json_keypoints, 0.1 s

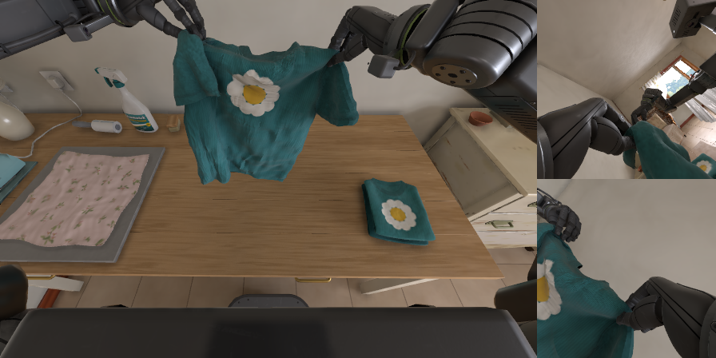R 506 -114 1246, 50 33 -80, 76 27 59, 0, tips 13 36 105, 19 43 106, 3 40 105, -10 38 102, -23 40 92. L 509 120 1281, -14 -76 -63, 12 62 -77, 0, tips 14 -30 106, 18 -42 106, 3 -41 107, -10 -38 102, -23 -39 92. Base. Head 0 54. Camera 127 0 1404, 58 0 -81, 0 -100 0
{"right": {"points": [445.5, -153.6, 1341.7, 498.3, -116.8, 1239.9, 513.5, -111.4, 1251.7], "thumb": [12.7, 35.5, 105.0], "index": [18.7, 43.1, 105.8], "middle": [3.5, 40.3, 105.5], "ring": [-10.2, 37.8, 101.7], "little": [-22.7, 39.9, 92.1]}, "left": {"points": [525.7, 211.7, 1357.0, 510.4, 126.6, 1273.2, 508.0, 114.1, 1288.7], "thumb": [13.6, -30.0, 105.7], "index": [18.1, -42.2, 105.5], "middle": [3.5, -40.6, 106.7], "ring": [-10.4, -38.5, 102.5], "little": [-22.9, -39.4, 91.8]}, "base": [0.0, 0.0, 0.000], "head": [-0.002, 0.950]}

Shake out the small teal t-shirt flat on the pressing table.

{"right": {"points": [444.6, -145.1, 1357.2, 506.6, -117.3, 1257.8, 521.2, -112.0, 1270.4], "thumb": [18.1, 72.9, 81.7], "index": [14.7, 19.7, 93.7], "middle": [5.0, 29.3, 98.9], "ring": [-10.2, 38.5, 102.1], "little": [-23.1, 40.3, 92.1]}, "left": {"points": [530.9, 221.5, 1348.9, 518.2, 135.1, 1266.0, 516.2, 122.8, 1281.6], "thumb": [18.5, -69.8, 82.8], "index": [14.9, -20.5, 94.3], "middle": [4.6, -27.2, 98.8], "ring": [-10.4, -38.4, 102.5], "little": [-22.8, -39.4, 91.8]}}
